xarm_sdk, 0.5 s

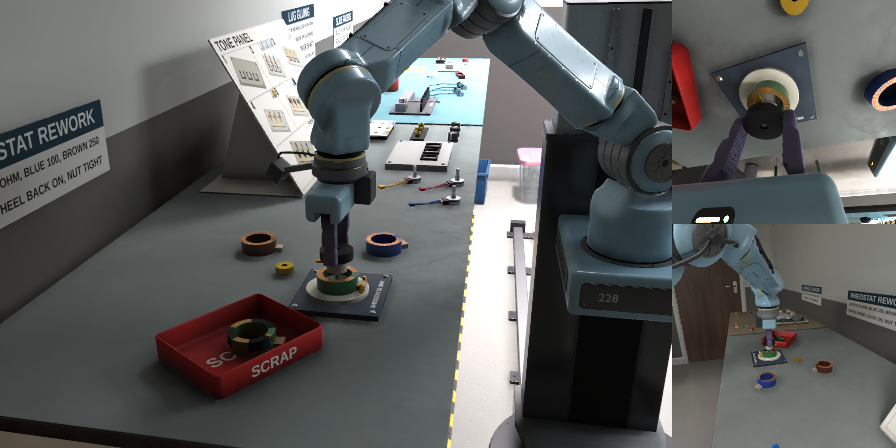R 472 -434 67, 0 -1 -100, -100 6 0, 41. Camera 1278 -254 405, -91 -21 -35, -22 98 -2
arm.set_servo_cartesian([471.5, -434.0, 66.8, -180.0, -0.4, -93.7])
arm.set_gripper_position(485)

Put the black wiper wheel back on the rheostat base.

arm.set_servo_cartesian([471.6, -433.9, 55.2, -179.9, -0.4, -93.7])
arm.set_gripper_position(371)
